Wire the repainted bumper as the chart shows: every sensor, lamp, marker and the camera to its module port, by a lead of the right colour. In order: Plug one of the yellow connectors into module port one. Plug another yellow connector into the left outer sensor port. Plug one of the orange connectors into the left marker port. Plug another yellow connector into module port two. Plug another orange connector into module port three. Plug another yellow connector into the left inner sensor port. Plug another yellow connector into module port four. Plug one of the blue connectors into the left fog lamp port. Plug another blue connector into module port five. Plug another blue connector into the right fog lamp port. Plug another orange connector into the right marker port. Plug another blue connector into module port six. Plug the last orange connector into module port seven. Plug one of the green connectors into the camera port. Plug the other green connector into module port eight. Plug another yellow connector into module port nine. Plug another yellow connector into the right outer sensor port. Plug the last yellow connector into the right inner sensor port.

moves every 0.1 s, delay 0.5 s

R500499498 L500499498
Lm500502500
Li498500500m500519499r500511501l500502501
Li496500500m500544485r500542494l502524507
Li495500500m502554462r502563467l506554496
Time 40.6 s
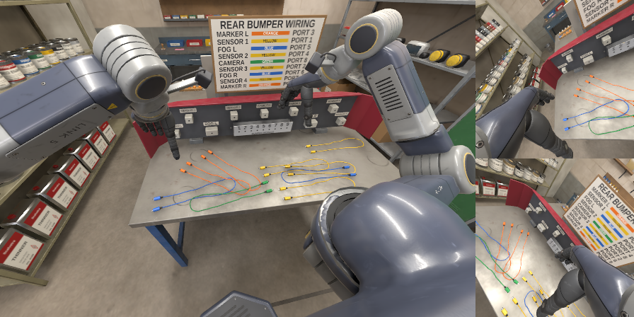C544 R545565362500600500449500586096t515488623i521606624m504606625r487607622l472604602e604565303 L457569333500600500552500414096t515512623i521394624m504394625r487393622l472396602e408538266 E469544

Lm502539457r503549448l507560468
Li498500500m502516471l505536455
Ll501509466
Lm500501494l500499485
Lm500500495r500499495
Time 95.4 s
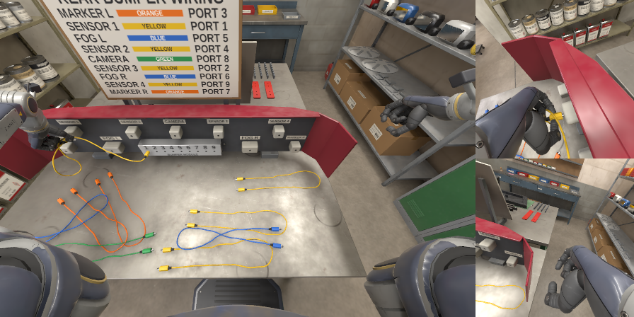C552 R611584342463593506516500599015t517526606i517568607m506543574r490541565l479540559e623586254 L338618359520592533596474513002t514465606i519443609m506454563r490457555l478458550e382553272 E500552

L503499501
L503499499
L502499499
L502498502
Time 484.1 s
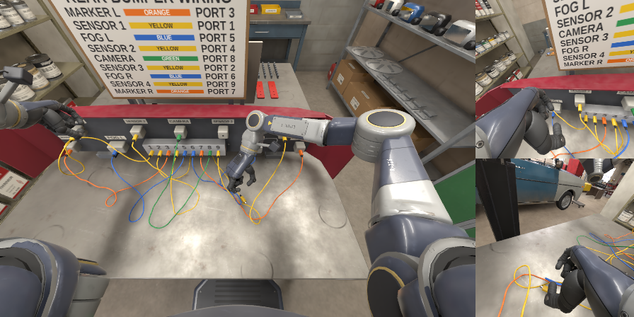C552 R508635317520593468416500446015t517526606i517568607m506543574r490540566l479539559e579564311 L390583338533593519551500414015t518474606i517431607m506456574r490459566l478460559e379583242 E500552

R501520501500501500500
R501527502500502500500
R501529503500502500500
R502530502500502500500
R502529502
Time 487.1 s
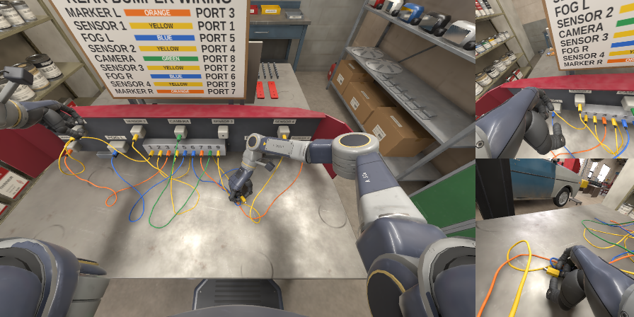C552 R508660319518593467414499450006t517534606i518567606m506543574r490540566l479539559e573579310 L390583338533593519551500414015t518474606i517431607m506456574r490459566l478460559e379583243 E500552

Rt502514492m500500497r500500497l501501497
R503502499t502514492i502485493m500500497r500500497
R503499499t502515491i503484493m500500497r500500497l501501498
R503495500m500500497r500501497l500500498
R502485499t502516490i500483492m500500497l500500498
R500473499t503517489i493487493m500500497r500501498l500500498
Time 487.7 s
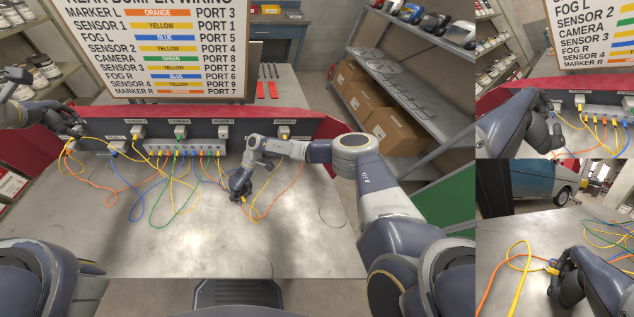C552 R508660319518593467414499450000t518538604i519563605m506543571r490540563l479539557e573579310 L390583338533593519551500414015t518474606i517431607m506456574r490459566l478460559e379583243 E500552

R500465498i495485492m500501498l500501498
R501462498i501483490m500501498r499501499
R501468499
R501479499
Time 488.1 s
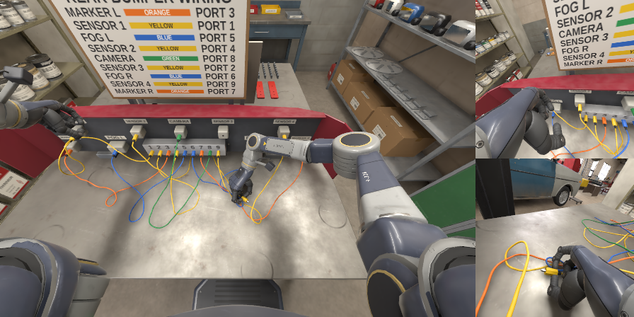C552 R508659319519593468414500450000t517539605i528560605m506543567r490540559l479540554e574578310 L390583338533593519551500414015t518474606i517431607m506456574r490459566l478460559e379583243 E500552

R500490499m500501499r500501499l500501500
R501496499
R501499499
hold
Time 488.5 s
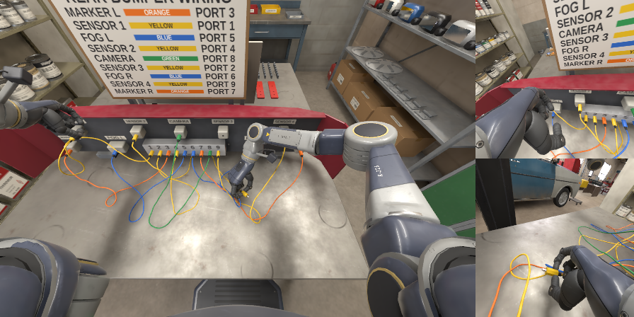C552 R508646319519593468414500450000t516539605i522562607m506544564r490541557l479541551e577570311 L390583338533593519551500414015t518474606i517431607m506456574r490459566l478460559e379583243 E500552

R501500498
R504501495
R508503489
R514506480
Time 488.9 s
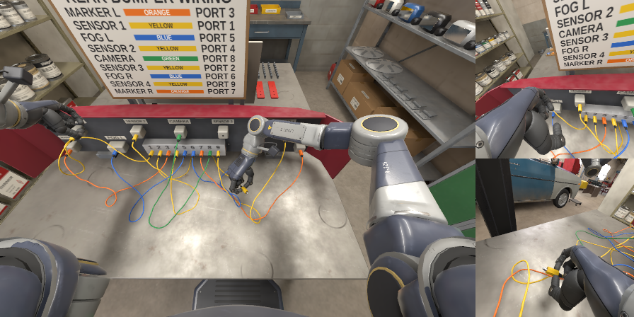C552 R508640319519593468414500450000t516539605i520562607m506545562r490542556l478542551e579567311 L390583338533593519551500414015t518474606i517431607m506456574r490459566l478460559e379583243 E500552

R520508473
R524510467
R525511464
R526511464
R526511464500501500500
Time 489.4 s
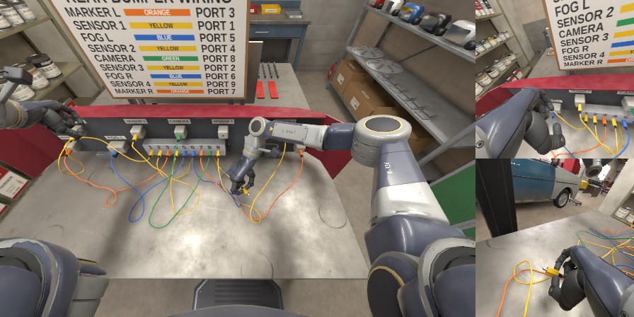C552 R510641317519593468414500450000t516539605i520562607m506545562r490543556l478542551e581567310 L390583338533593519551500414015t518474606i517431607m506456574r490459566l478460559e379583242 E500552

R524512466
R521512469
R516514477
R511516485
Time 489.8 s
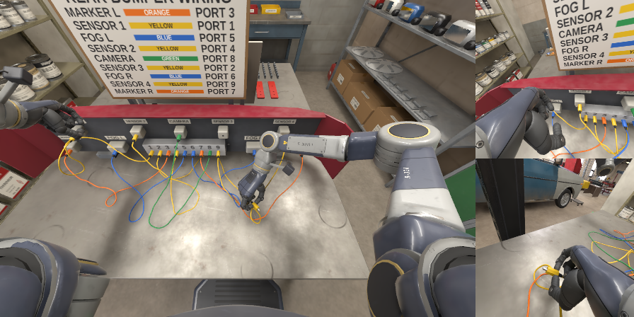C552 R517644305519593468414500450000t516539605i520562607m506545562r490543556l478542551e592567305 L390583338533593519551500414015t518474606i517431607m506456574r490459566l478460559e379583243 E500552

R505517493
R502516498
R501512499
R500507499
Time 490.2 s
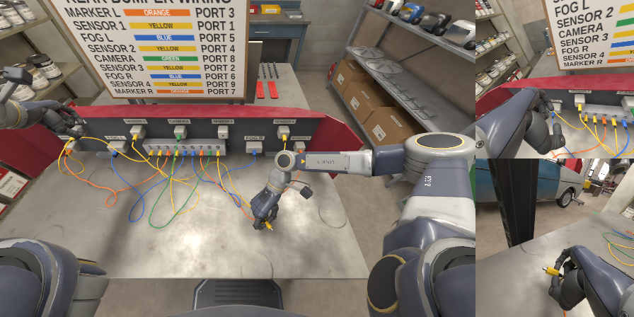C552 R529650289519593468413500451000t516539605i520562607m506545562r490543556l478542551e603567297 L390583338533593519551500414015t518474606i517431607m506456574r490459566l478460559e379583243 E500552

R500503499
hold
hold
Rr500501500
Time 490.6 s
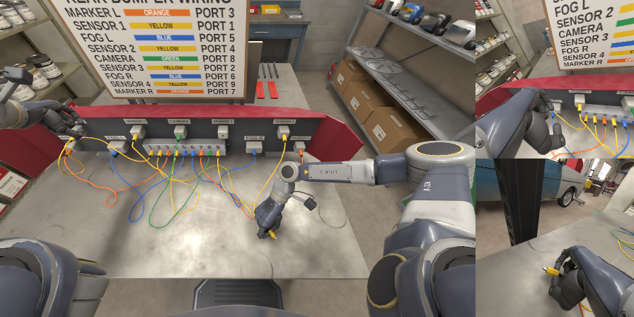C552 R532658285519593467413500450000t516539605i520562607m506545562r490543556l478542551e604571295 L390583338533593519551500414015t518474606i517431607m506456574r490459566l478460559e379583243 E500552

Rt503510493i501487493m500499503r500500502l500499501
Rt501497499i499497498m500499506r500499504l501499503
Rt501488501i498505501m500499509r500498508l501498507
Ri498507502m500500506l501498506
Rt500490502i498508502m500500506
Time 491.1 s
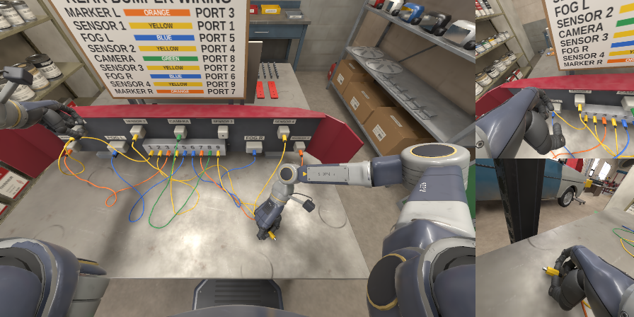C552 R531660285519593468413500450000t516539605i520562607m506545562r490543556l478542551e604572296 L390583338533593519551500414015t518474606i517431607m506456574r490459566l478460559e379583243 E500552

Rt500496501i499503500r500500502l500500502
hold
Ri500499500r500499501l500500501
Ri500499500
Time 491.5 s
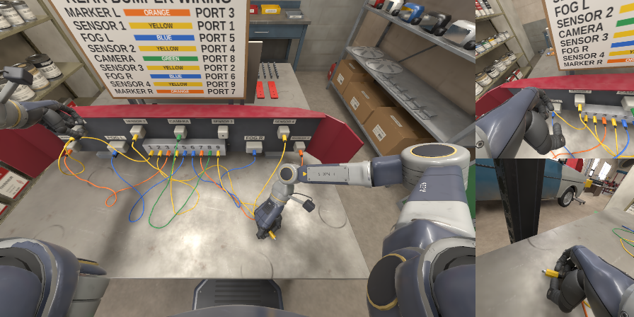C552 R531660285519593468413500450008t517531605i518564607m506544570r490541563l479540556e604572296 L390583338533593519551500414015t518474606i517431607m506456574r490459566l478460559e379583243 E500552

hold
hold
R500499499500497500500
R499499499500494500500
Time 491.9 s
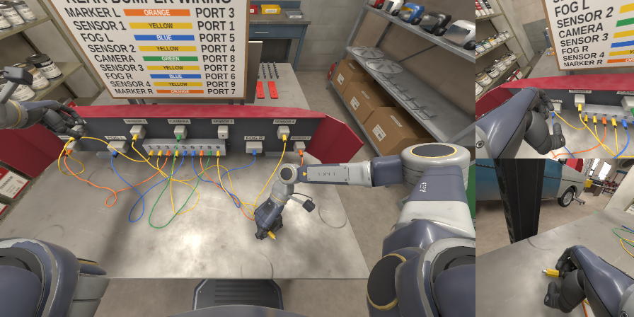C552 R531660285519593468413500450016t517525607i517569608m506544574r490541566l479539559e604572296 L390583338533593519551500414015t518474606i517431607m506456574r490459566l478460559e379583243 E500552

R498498499500490500500
R498498499500488500500
R498500498500488500500
R499503498500491500500
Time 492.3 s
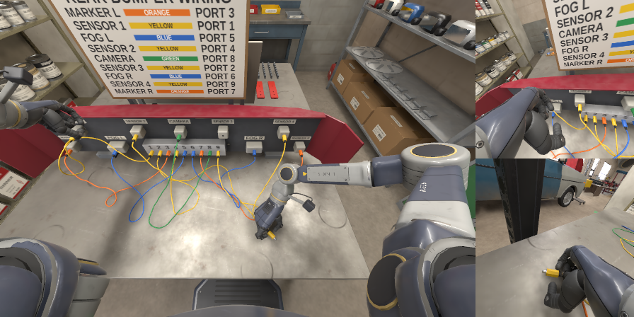C552 R531660285519593468413500450016t517525607i517568608m506544574r490540566l479539559e604572296 L390583338533593519551500414015t518474606i517431607m506456574r490459566l478460559e379583243 E500552

R501504498500495500500
R502505497
hold
hold
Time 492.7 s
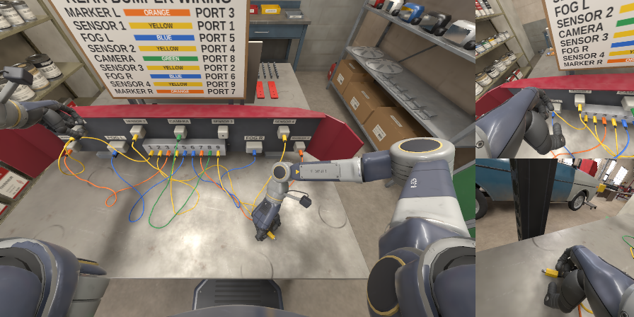C552 R531659285523593471422500438016t517525607i517568608m506544574r490540566l479539559e599572299 L390583338533593519551500414015t518474606i517431607m506456574r490459566l478460559e379583243 E500552

Rt499501501
Rt500504501i501496501
hold
Rt500504500i500495500
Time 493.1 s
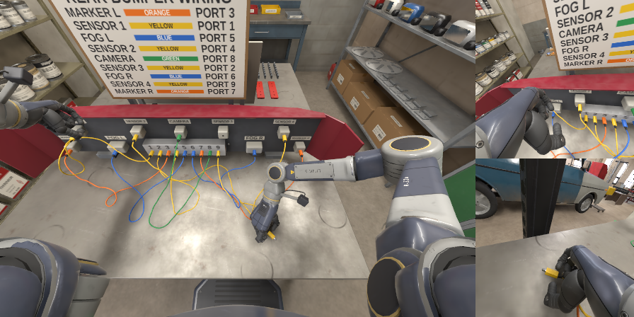C552 R530660285525593472426500432016t518525606i517568607m506544574r490540566l479539559e596573301 L390583338533593519551500414015t518474606i517431607m506456574r490459566l478460559e379583243 E500552

Ri500495500
Rt499503500i500495500
Ri500496501
Rt499503501i500496501
Rt499503501i500496501
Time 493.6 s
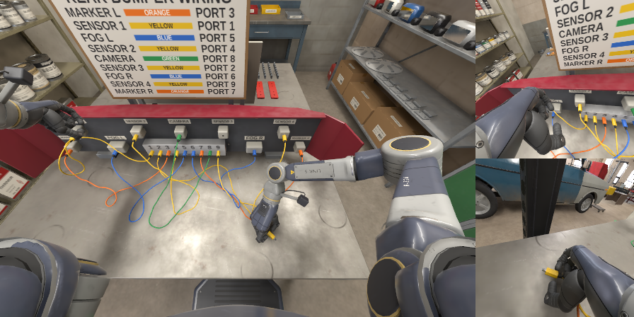C552 R530660285525593472426500432012t518527606i518565608m506544574r490540566l479539559e596573301 L390583338533593519551500414015t518474606i517431607m506456574r490459566l478460559e379583243 E500552

Rt500502499i501498499
Rt501510495i502491494m500500497r500501498l500500498
Rt501517491i503485490r500500497l501500497
Rt501518491i503483490m500500497r500500497
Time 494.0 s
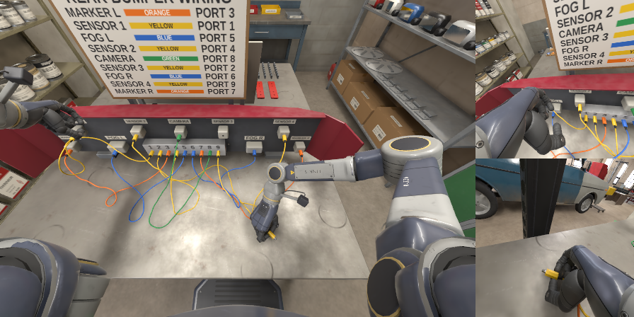C552 R530660285525593472426500432006t518531606i518560607m506544574r490540566l479539559e596573301 L390583338533593519551500414015t518474606i517431607m506456574r490459566l478460559e379583243 E500552

Rt501518491i503482490m500500497r500500497l501501497
R502499499t502518491m500500497r500500497
R502495499t502519490m500500497r500500497l500500498
R501485499t502517491i503483490m500500497r500500497l500500498
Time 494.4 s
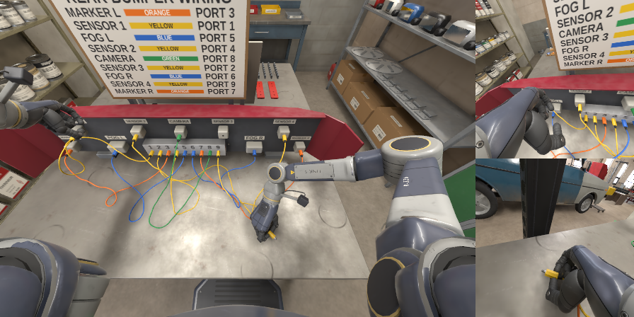C552 R531660285525593472426500432003t518533605i519558607m506544573r490540565l478539559e596573301 L390583338533593519551500414015t518474606i517431607m506456574r490459566l478460559e379583243 E500552

R501474499t501513494i502487493m500500497l500500498
R501465499t501508496i501491495m500500497r500501497l500501498
R501462499m500500497l500501498
R501469499i502491495
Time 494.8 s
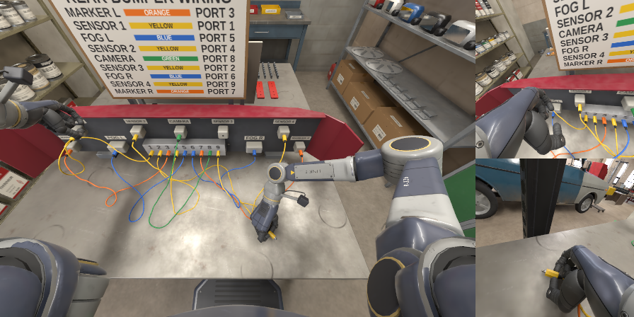C552 R531660285525593472426500432002t518534605i519557607m506544569r490540561l479540555e597573301 L390583338533593519551500414015t518474606i517431607m506456574r490459566l478460559e379583243 E500552

R501480499t501510495i502489494m500501498r500501499l500501499
R501490499
Rt501508496i502490495r499501499
Rr499502499
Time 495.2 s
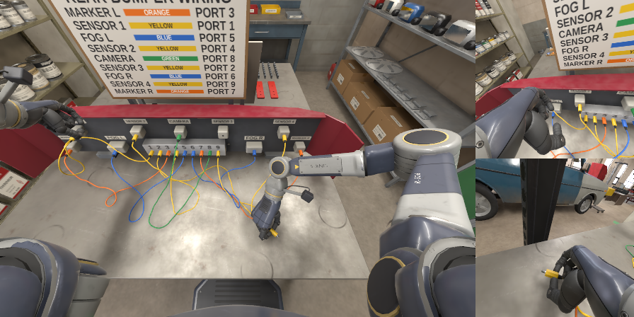C552 R531650285525593472426500433002t517534606i518558608m506544565r490540558l479540553e599566301 L390583338533593519551500414015t518474606i517431607m506456574r490459566l478460559e379583243 E500552

R500500500
hold
hold
R498498501501496500500
